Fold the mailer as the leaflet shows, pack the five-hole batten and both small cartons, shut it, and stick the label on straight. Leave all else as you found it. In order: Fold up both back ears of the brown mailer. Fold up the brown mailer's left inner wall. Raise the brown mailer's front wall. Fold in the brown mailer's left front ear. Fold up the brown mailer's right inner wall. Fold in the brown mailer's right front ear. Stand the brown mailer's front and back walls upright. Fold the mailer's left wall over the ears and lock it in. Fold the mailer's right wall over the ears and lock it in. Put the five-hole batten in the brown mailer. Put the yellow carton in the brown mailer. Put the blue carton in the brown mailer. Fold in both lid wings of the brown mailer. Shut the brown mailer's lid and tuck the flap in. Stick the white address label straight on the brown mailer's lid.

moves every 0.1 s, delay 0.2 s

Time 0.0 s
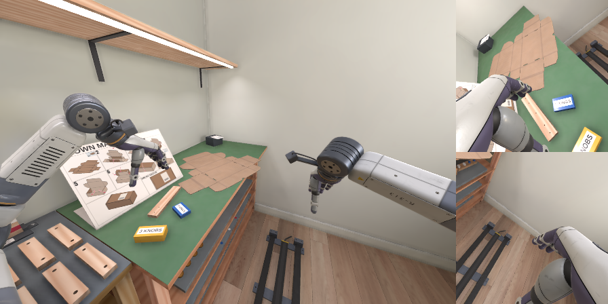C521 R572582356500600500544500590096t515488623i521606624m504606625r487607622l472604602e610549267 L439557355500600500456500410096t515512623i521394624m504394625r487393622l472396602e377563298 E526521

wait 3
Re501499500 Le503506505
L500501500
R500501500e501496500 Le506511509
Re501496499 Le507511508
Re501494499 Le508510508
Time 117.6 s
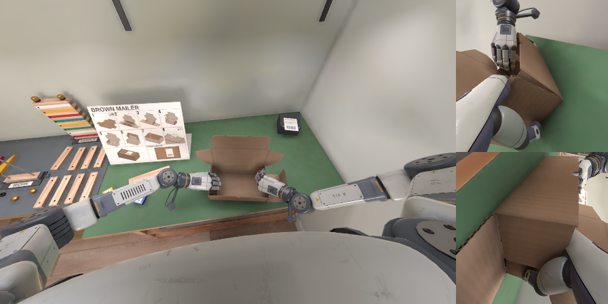C554 R541664332502551586400499503000t515539624i521550626m504551625r488550620l472549609e621578289 L479671322532591528405529512030t512466622i521418625m504423626r488424622l473425609e386603265 E491554

hold
Lr500497500
hold
L497515501
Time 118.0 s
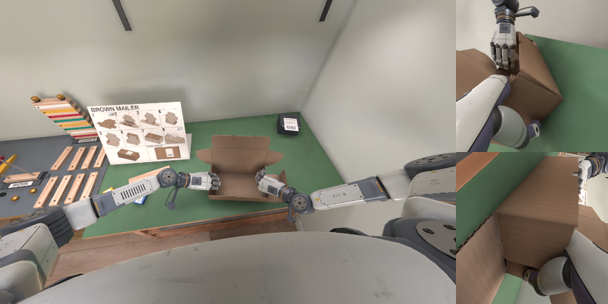C554 R541664332502551586400499503000t515539624i521550626m504551625r488550620l472549609e621578289 L479671323530591528405528512019t513463621i521429624m504429624r487429621l473423609e386602266 E491554

L497515501501502498500r500504499
hold
hold
L498512501t506474487m500504499r500498501
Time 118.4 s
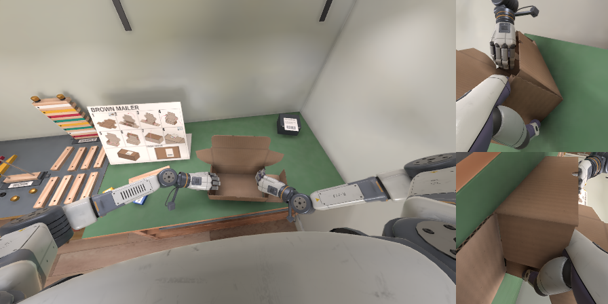C554 R541664332502551586400499503000t515539624i521550626m504551625r488550620l472549609e621578289 L479671322530591528405528512019t513463621i520429624m504429624r487428621l473423609e386602266 E491554

L498509501t506475488i500512498r500497501
L500504501
L501499501t506477489i500511498m501503499r501500500e501501498
L504497500r500502500
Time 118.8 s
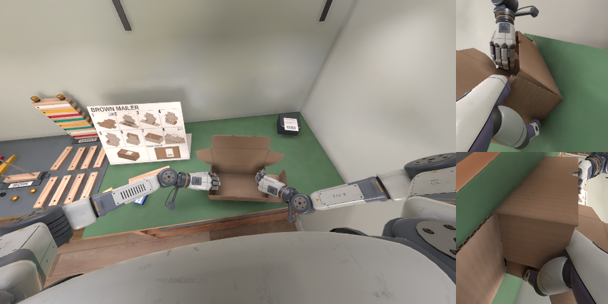C554 R541663332502551586400499503000t515539624i521550626m504551625r488550620l472549609e621578289 L479671322530591528405528512019t513463621i521429624m504429624r487427621l473423609e385602266 E491554

L506495500501502497500t505478490i500510498
L507495499t505473488i499515496m500508498r500504499l500506500
L507497499r500504499
L506500499i499512497m500506499r500504499
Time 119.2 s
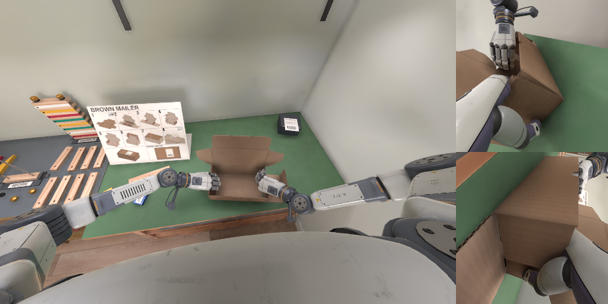C554 R542664331503551586400499503000t515539624i521550626m504551625r488550620l472549609e622578288 L480671322530591528405528512020t514464622i521429625m505429624r488428621l473423609e386601266 E491554

L505502499t504475490i500509498m500503500
L504502500t504478491i500508498r500501500
Lt503480492i500506498m500502499
Lt503482493i500505499m500501499
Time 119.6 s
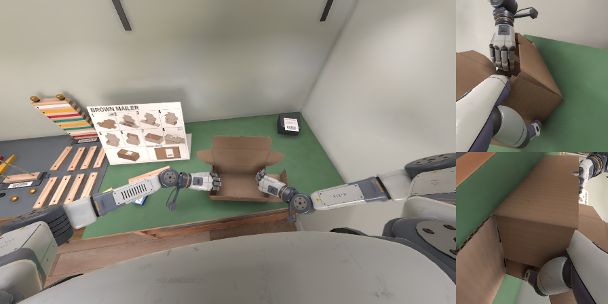C554 R542664332503551586400499504000t515539624i521550626m504551625r488550620l472549609e622578288 L480671322530591528405528513018t513464622i521431624m504431624r488431621l473429609e386601266 E491554

Lt503484494i500504499
Rt506539478m501496499r501493496
Lt503481493i500506499
Lt503479492i499507499
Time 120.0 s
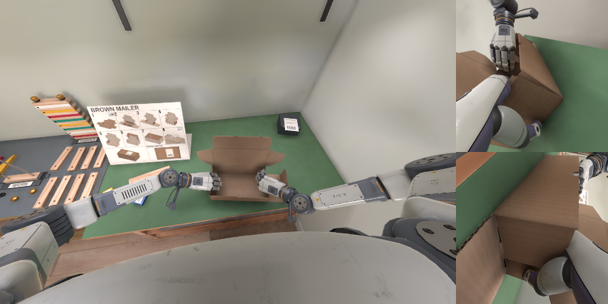C554 R542664332503551586400499504000t515539624i521550626m504551625r488550620l472549609e622578288 L481671322531591528405528513020t514465623i521430625m504430624r488431621l473429609e386602266 E491554

L503502500t505468485i499514497m500506499r500502500
Lt505465482i499516496m500507498r500503500
Lt506464481i500516495m500507498l500501500
L502503500t506464481r500503500
L502503500500502498500i500513496r500503499
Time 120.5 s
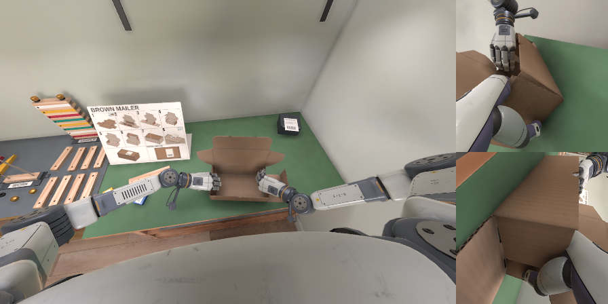C554 R542664332503551586400500504000t515539624i521550626m504550625r487549620l472549609e622578288 L480671322531591528405528513017t513464622i521432625m504432624r488432621l473429609e386602266 E491554

Lr501504499
L501503500
hold
hold
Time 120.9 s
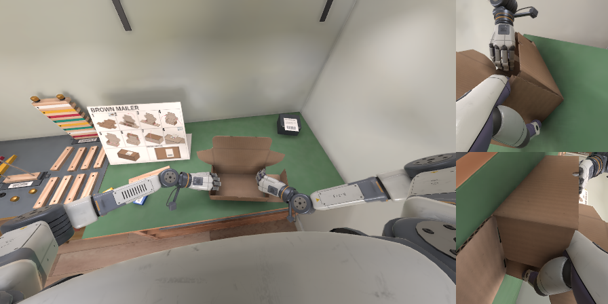C554 R542664332503551586400499504000t515539624i521550626m504550625r487549620l472549609e622578288 L480671322530591528405527513015t514463622i521433624m504433624r488434621l473430609e386601266 E491554

hold
Li500490500m500490500r500490500l500492500
Li499492499m500491499r501490499
Li499492498m501492498r501490499
Li500494498m501492498r500496500
Li500498499m501495498r500502501
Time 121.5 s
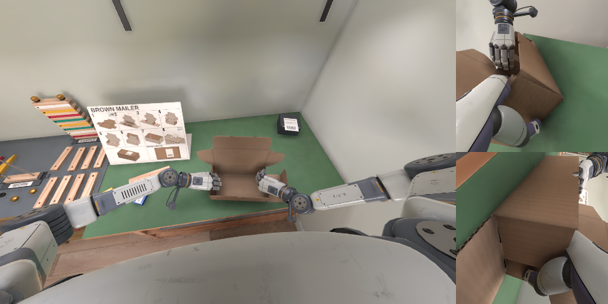C554 R542664332503551586400499504000t515539624i521550625m504550625r487549620l472549609e622578288 L480671322529591529404527512022t514461622i521424624m504425624r488426621l473424610e386601266 E491554

Lt505468482i500501500m500500501r499504501
Rt506539477m500495497
hold
hold
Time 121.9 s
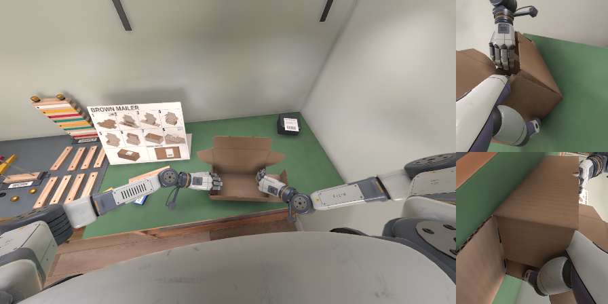C554 R542664332503551586400499504000t515539624i521550625m504550625r487549620l472549609e622578288 L480671322529591528404527512027t514460622i521419622m505419622r489424621l473422609e386601266 E491554

R500507500t505534482i497470483m500498499r502494497 Lt504475487i500501500m499505500r500505499
R500508500t504530486i497473485m500499500 Lr501508498
R500509500498499500500t504527488i497474486m501500500r501495498 L504501499r501509498
R500510500497499500500t504525489i498476487m501500500r501496498 Lr501508498
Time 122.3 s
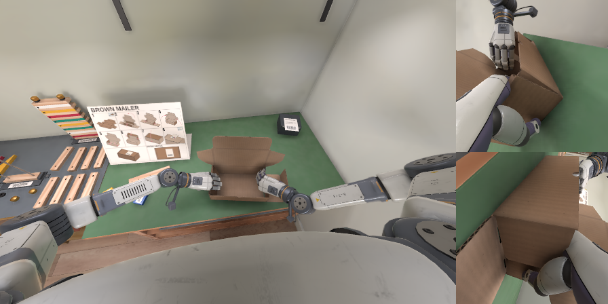C554 R542664332503551586400499504000t515538624i521550625m504550625r488549620l472549609e622578288 L480671322529591528404527512025t514461622i521419622m505422623r488425621l473422609e386601266 E491554

R500511501496499499500t504524490i498477488 L503500499r500505499
R500513501496499499500t504523491i498478489m499500500 Lr500503500
R501514501495500500500t503525489i499484493m500495496r499501501
R501515501494500500500t504524490r499502501
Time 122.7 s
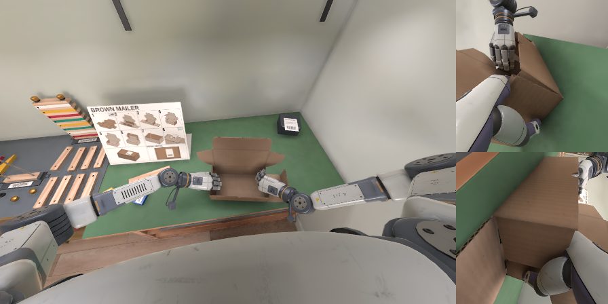C554 R542664332503552585400499503000t514538624i520550625m505551625r489549619l472549609e622578288 L480671322530591528405527513024t514461622i520419622m504426623r489430620l473422609e386601266 E491554

R501516502493499500500i499484493
R501516502493499499500t506522491m500496498
R501517502493499499500i499484493
R501518501493499499500t507522491 L504500500
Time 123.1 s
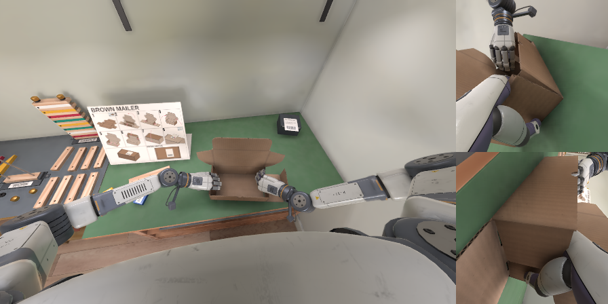C554 R541665332502556583400499504000t510539623i521551626m505551624r488551620l472549609e622577289 L480671322530591528405527513024t514461622i520419622m504426623r489430621l473422609e386601267 E491554

R502517502494499499500
R502517502495499499500
hold
hold
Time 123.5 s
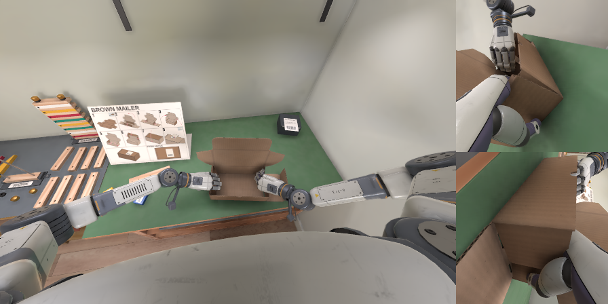C554 R541666332502560580400499503000t507539623i517552626m504551624r488551620l471549610e622577289 L480671322529591528405527513024t514461622i520419622m504426623r489430621l473422609e386601267 E491554

hold
Rt510518495i503486495m500497499 L503500500t502484493r499498500
Rt510515496i503487495
Rt509513497i502488496m500498499r500501500 L503499500500501498500
Rt509514497i499491497 L502499500r500498499
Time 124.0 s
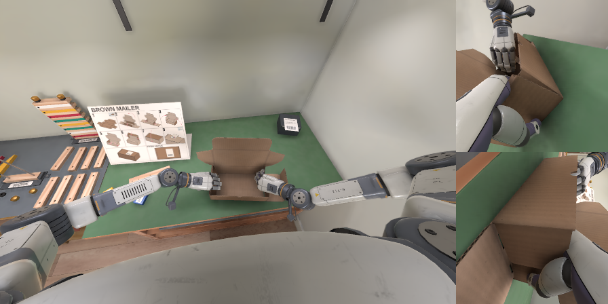C554 R541667332502561579400499504000t507538623i518552626m504551624r488551620l471549610e622577289 L480671322530591528405527513024t514462622i520419622m504426623r488429621l473422609e386601267 E491554

R502513502498499499500t508514496r500501501 L502499501500501499500m501500501
Rt508514496i499494497r500501501 L501499501500501499500t501488496
Rt507513497i499494498m500501501 L501498501
Rt507512497 L500498501500500499500
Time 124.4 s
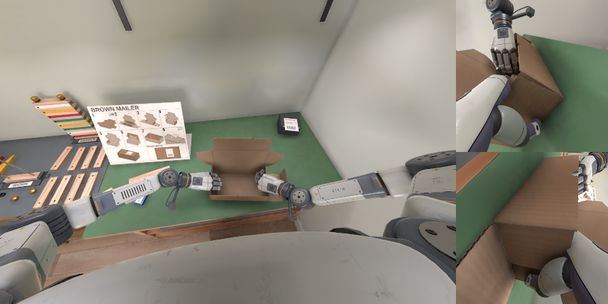C554 R541668332502563578400499504000t509535624i521548625m504549624r488552621l472549609e622577289 L480671322530591528405527513025t514462622i520419622m504425624r488426620l473422609e386601266 E491554

L500499501500500500500
hold
Rt506511497
hold
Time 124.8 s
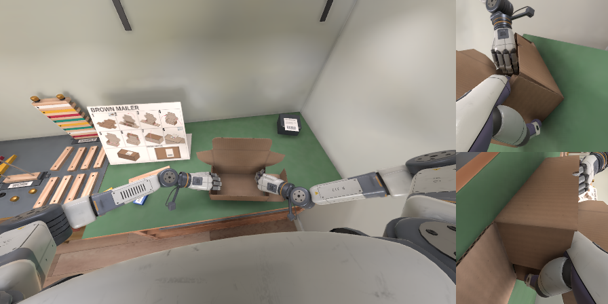C554 R541668332502563577400499503000t509536624i520550625m504551625r488553621l472549609e622577289 L480670322529591528404526512026t514462623i520419622m505424625r488425620l473422609e386601266 E491554

hold
hold
hold
L501499501
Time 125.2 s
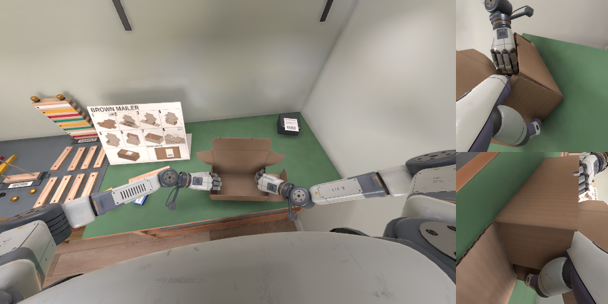C554 R541668332502564577400499503000t510536624i520550625m504551625r488553621l472549609e622577289 L480670322528591529404526512025t514462623i520419622m505424625r488425620l473422609e386600266 E491554

hold
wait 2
R501512500500500500500
R501514500498500500500t506510498i500494498
R501517500495499500500
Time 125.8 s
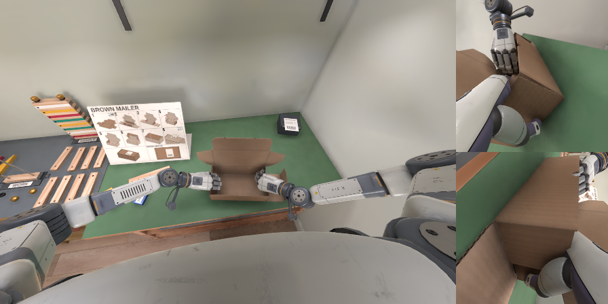C554 R541668332502564577400499503000t509536624i520550625m504551625r488553621l472549609e622577289 L480670322528591529404526512025t514462623i520419622m505424625r488425620l473422609e385600267 E491554

R502520500493499499500
R502522499493499499500
R502522498494499499500
R503523498494499499500 Lm499501499r500502501
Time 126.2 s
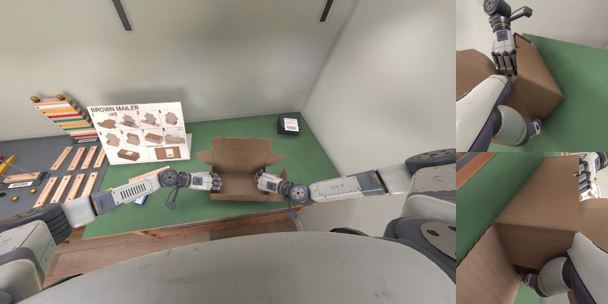C554 R541670332502569572400499504000t511535625i521549625m504551625r488553621l472549609e621576290 L480670322528591529404526512025t514462623i520419622m505424625r488425620l473422609e386600266 E491554

R504525498494500499500
Lm499502499
Rt505512497 Lm499503499r501503500
R505524498496499499500 Lm500504499r501503499
